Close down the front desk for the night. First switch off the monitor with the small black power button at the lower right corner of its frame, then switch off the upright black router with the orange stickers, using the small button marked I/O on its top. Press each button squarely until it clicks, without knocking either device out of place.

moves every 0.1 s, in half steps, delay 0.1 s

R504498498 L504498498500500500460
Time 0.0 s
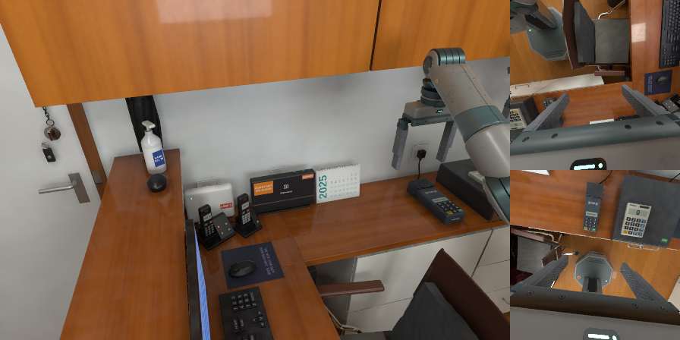C532 R707630484500600500598500521128e782588450 L608623440500600500402500479128e616593364

L493504494496502502460
L475514489494508505460
L451532483486514508460
L428546476482520513460
L407560470474524516460
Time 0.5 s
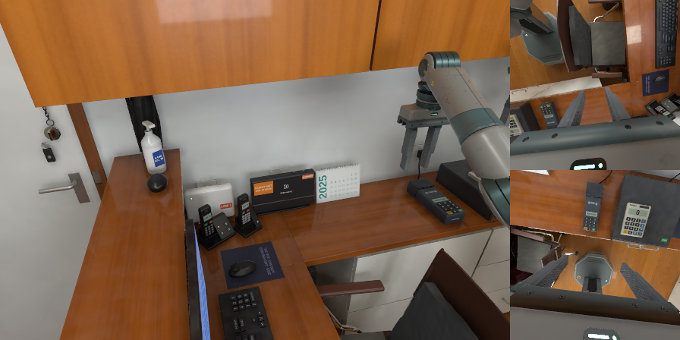C532 R708630484500600500598500521128e782588450 L602627439496600495401496485027e614595365

L392568465471528519473e475524513
L384574462468532521500e485514511
L382576461468532521500e486514508
L381576460467534524500e482518508
L379576460469534523500e486514508
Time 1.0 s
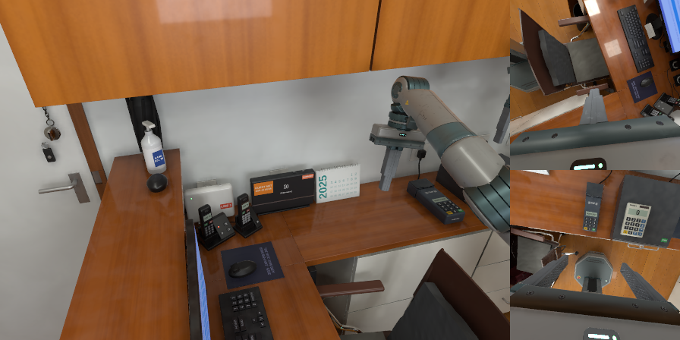C532 R708630484500600500598500521128e782588450 L580641432481595477402482507000e610598367

L380578462467534524500e484518509
L380576462466534522500e480522509
L381576464466534522500
L379576465468534521500
L380576467469532523500
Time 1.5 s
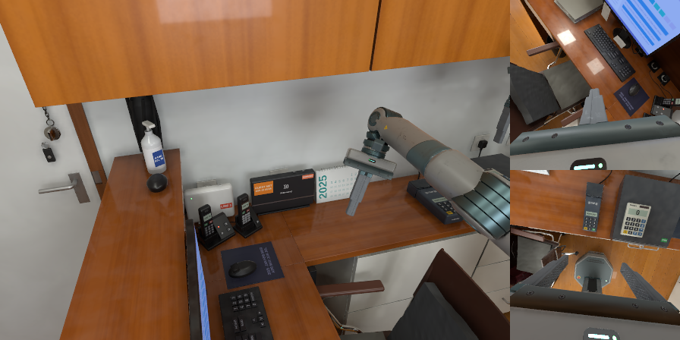C532 R708630484500600500598500521128e782588450 L556657425461584463410473534000e605603368

L380574467469532523500
L380574468469534523500
L380572468469534523500
L380574468469534523500
L379572469469534523500
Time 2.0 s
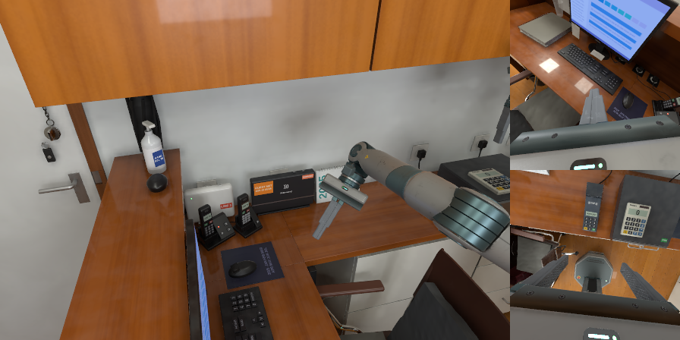C532 R708630484500600500598500521128e782588450 L532672419441569457424471558000e599612368

L379572471468534521500
L379570471468534521500e463560501
L379568471468534521500
L378568472469534523500
L377566475469534523500
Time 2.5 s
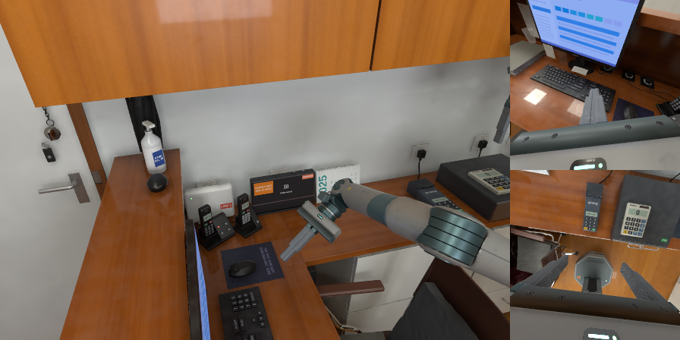C532 R707630484500600500598500521128e782588450 L505687413422548460445478581000e592622368

L377566475467534524500
L375562475469534523500
L375560475469534523500
L377552476470534520500
L385546478471532519500
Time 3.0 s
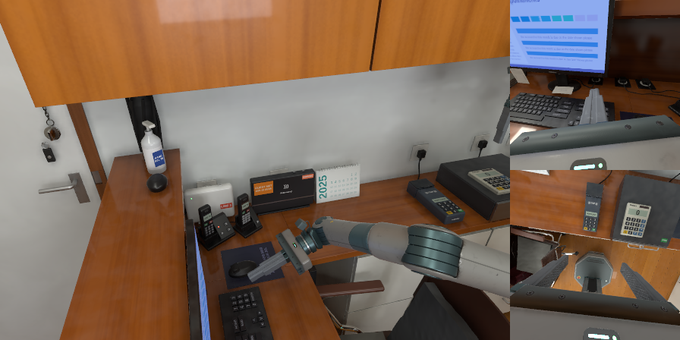C532 R707630484500600500598500521128e782588450 L483699409410530469464490593000e586635370

L401536479475528518500
L420524483481522515500
L445514490487516510500
L469504494
hold
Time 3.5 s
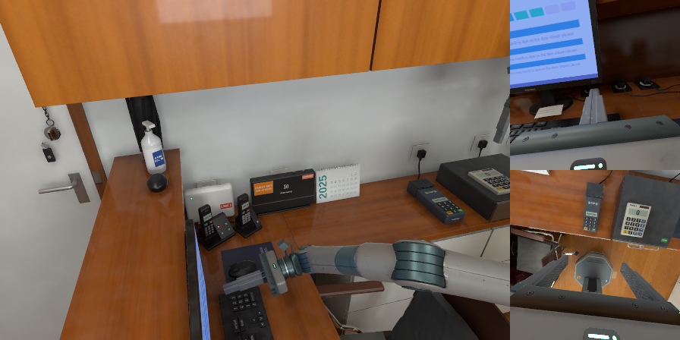C532 R707630484500600500598500521128e782588450 L468705406404518479478500598000e583645370

hold
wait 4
L504494498
L505492498
hold
hold
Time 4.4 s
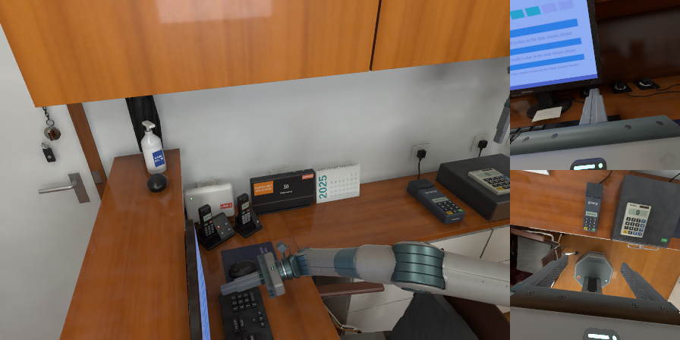C532 R707630484500600500598500521128e782588450 L467704406404518479479500598000e583645370

hold
hold
L489496494
L475498489501500502500
L465498485
L463500486
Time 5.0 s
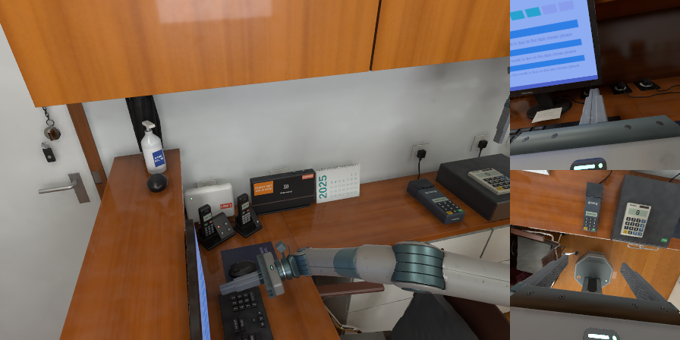C532 R708630484500600500598500521128e782588450 L465704406404518479479500598000e583646370

L466498487
L471498489
L476496491
L481496493
L489496494
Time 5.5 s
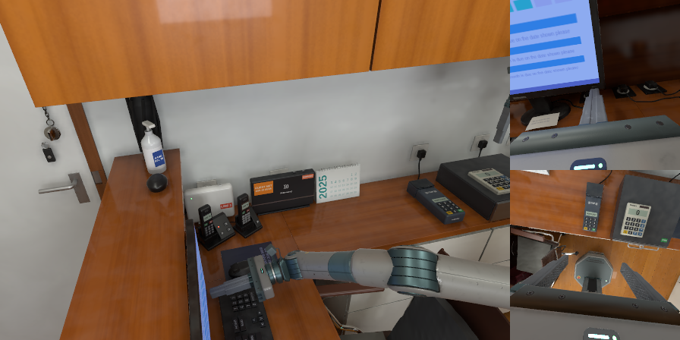C532 R707630484500600500598500521128e782588450 L458705403404517479479500598000e582650372

L494496496
hold
hold
hold
L521494504
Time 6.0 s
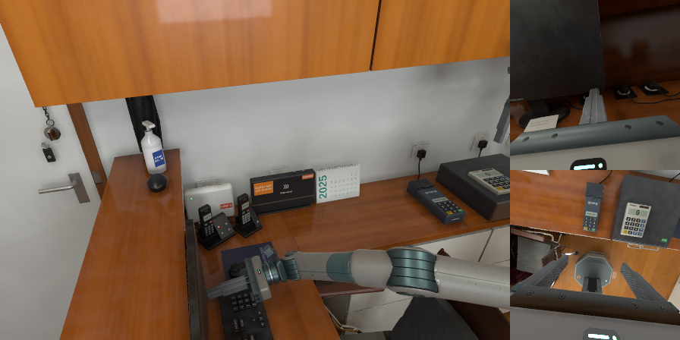C532 R708630484500600500598500521128e782588450 L457705403404517479479500598000e582651372

L545492512
L574488528499506498500e510454484
L595482545497512493500e518434481
L609474562495520489500e523420483
L617468574493524485500
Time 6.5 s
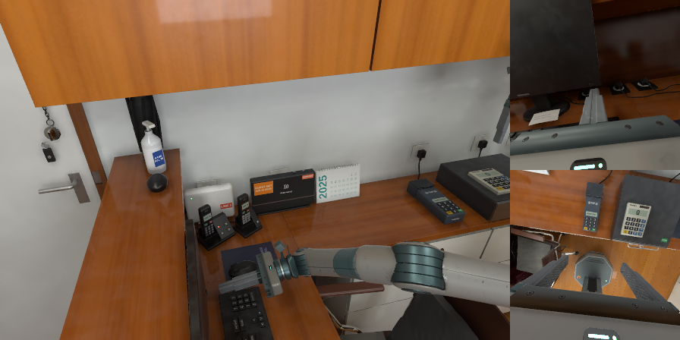C532 R707630484500600500598500521128e782588450 L470703410403519484484501599000e584641369

L618464585494526483500
L616462592494526483500
L613460598494528481500
L611460604494528481500
L608456607494528481500
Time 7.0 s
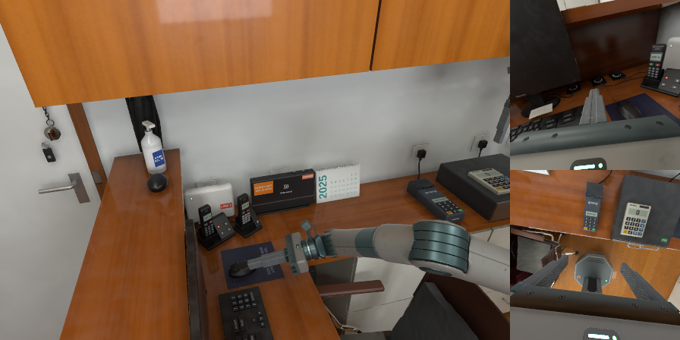C532 R707630484500600500598500521128e782588450 L491696428405530501503506600000e591625368

L605456611494528483500
L602456614494528483500
L598456616494528483500
L596456619494530481500
L594458620494530481500
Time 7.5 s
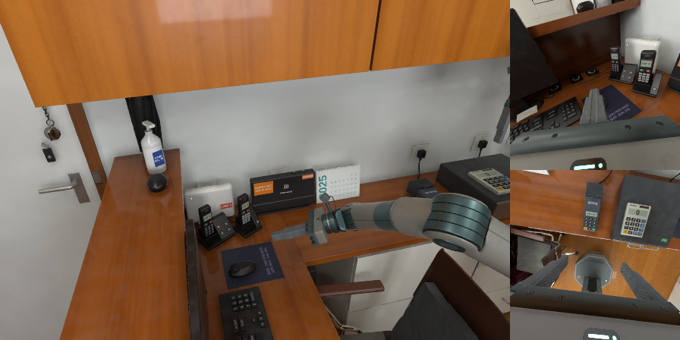C532 R708630484500600500598500521128e782588450 L511688450410541516522509597000e598613373

L591458623494530481500e525472535
L587458625494528483500e517484534
L584460627494528483500e502504530
L582460628494530483500e506502541
L579462631494530483500e501510546
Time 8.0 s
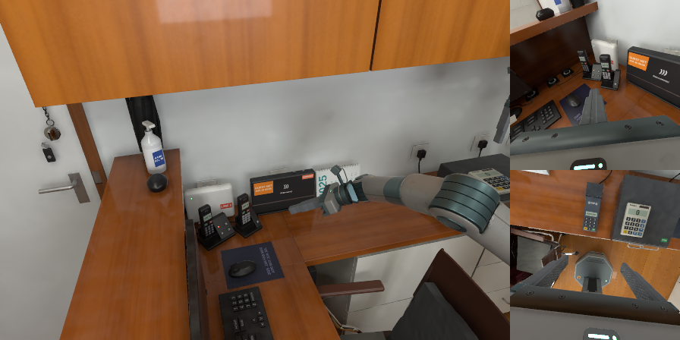C532 R707630484500600500598500521128e782588450 L527681474421553530541509591000e602609380

L575464633494530483500e501514555
L571468637494530483500e505516568
L565472639494530483500e502528576
L560476642494530483500e499538586
L554482644494530483500e502544598
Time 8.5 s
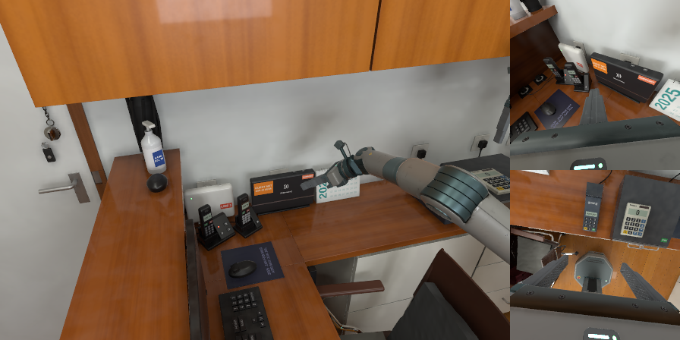C532 R708630484500600500598500521128e782588450 L541675504436564542560507580000e603612392

L544490647496528482500
L534498647496528482500
L521506640497528484500
L509514627496526486500
L498520602497522488500
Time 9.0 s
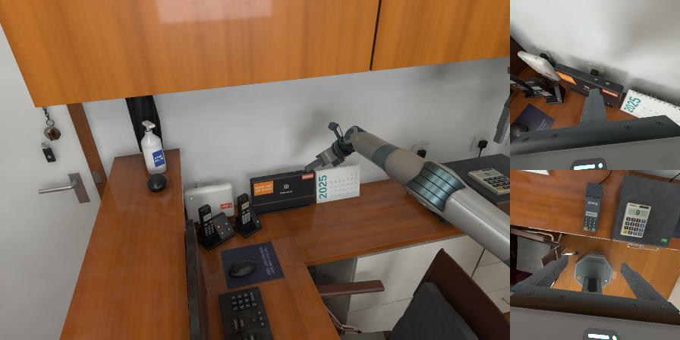C532 R708630484500600500598500521128e782588450 L546676529451572549573503568000e606623414

L493520578499516492500
L495514546500510496500
R503498497
hold
hold
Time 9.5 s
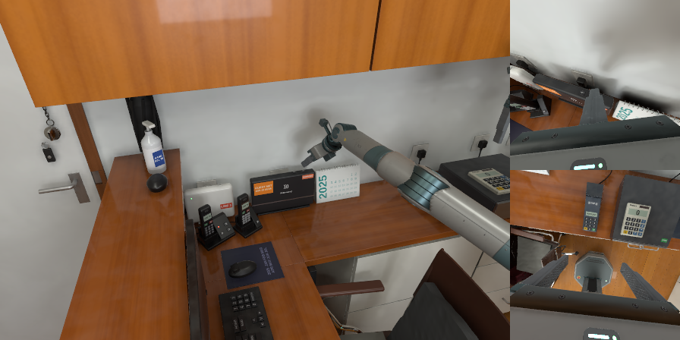C532 R707630484500600500598500521128e782588450 L545679540458574552578500563000e609632426

hold
hold
L496508502500500500500
L493518503
L492524506
L495524504
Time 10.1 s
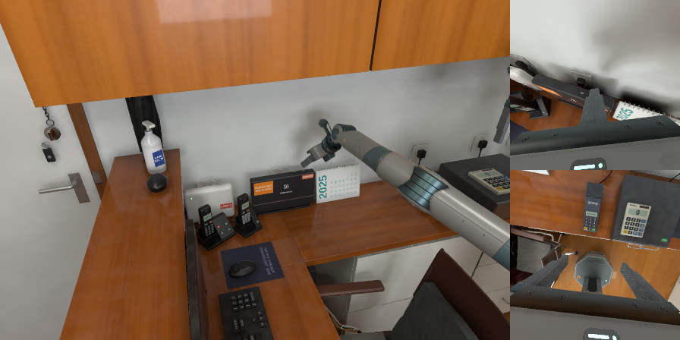C532 R707630484500600500598500521128e782588450 L544680540458574552578500563000e609635428

L498520501
L502516499
L503514497
L503510497
hold
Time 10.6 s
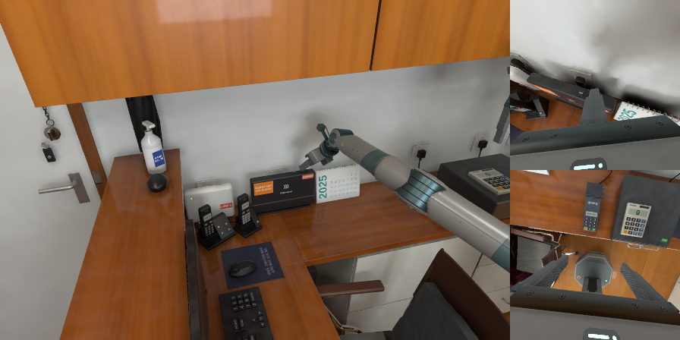C532 R707630484500600500598500521128e782588450 L544684541458574552578500563000e608636428

hold
hold
L506480493
L510456489500500500540
L527426468500500500540
L546408446500500500540
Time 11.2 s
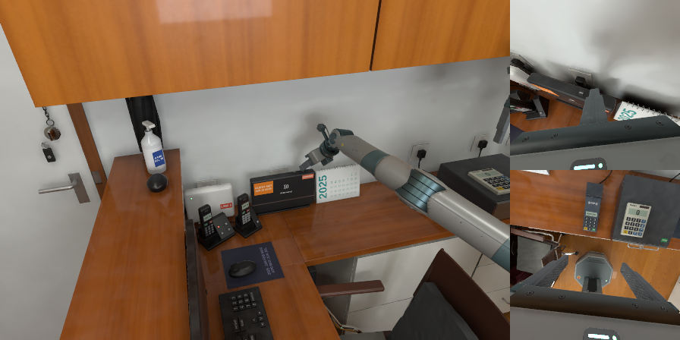C532 R707630484500600500598500521128e782588450 L544682540458574552578500563021e608633426

L564408423500500500540
L572420411500500500540
L571440413500500500540e488428400
L560458424500500500540e493444416
L542476448499500498513
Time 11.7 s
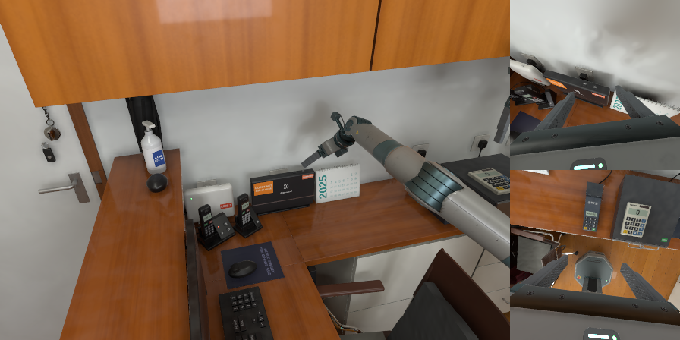C532 R708630484500600500598500521128e782588450 L555666526457573553578500563126e605617406

hold
hold
hold
hold
hold
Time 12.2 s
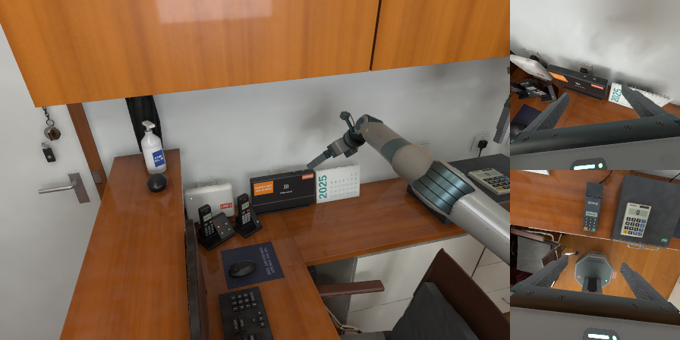C532 R707630484500600500598500521128e782588450 L559665522458574552578500563128e605615402

hold
hold
hold
hold
hold
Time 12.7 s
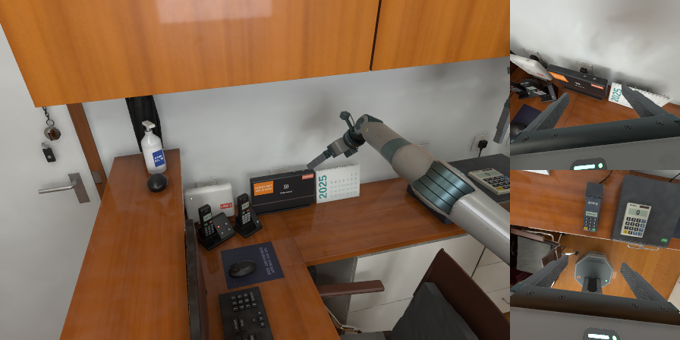C532 R707630484500600500598500521128e782588450 L559665522458574552578500563128e605615402

hold
hold
hold
hold
hold
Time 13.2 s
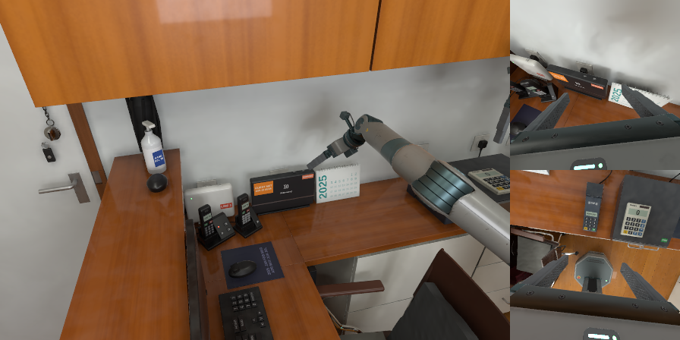C532 R707630484500600500598500521128e782588450 L559665522458574552578500563128e605615402

done
